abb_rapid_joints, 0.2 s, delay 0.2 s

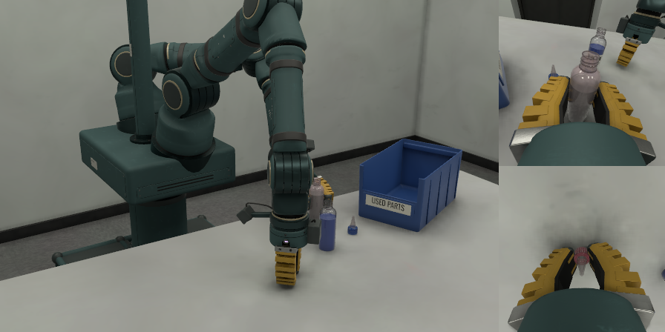R joints 76 30 -29 101 29 36 -75, -5 -679 15, 0 0 -100, 71 71 0, 17. L joints -41 93 33 86 128 32 -16, 186 -515 52, -25 -95 -17, -97 26 0, 29. Torso joints 7. Camera -581 -1469 584, 50 80 -35, 85 -53 -1
T_ROB_R: MoveAbsJ [76.0,29.8,-28.7,100.5,29.3,35.9,-75.2], vmax, fine, tool0;
T_ROB_R: g_MoveTo 16.8;
T_ROB_L: MoveAbsJ [-41.1,92.8,32.9,86.1,128.2,31.5,-16.1], vmax, fine, tool0;
T_ROB_L: g_MoveTo 28.8;
Set_torso [7.2];

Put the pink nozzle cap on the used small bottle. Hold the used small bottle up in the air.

T_ROB_R: MoveAbsJ [75.1,28.2,-29.6,101.1,28.2,36.8,-74.4], vmax, fine, tool0;
T_ROB_R: g_MoveTo 12.0;
T_ROB_L: MoveAbsJ [-41.1,91.9,33.1,86.7,128.7,31.4,-16.2], vmax, fine, tool0;
T_ROB_L: g_MoveTo 5.3;
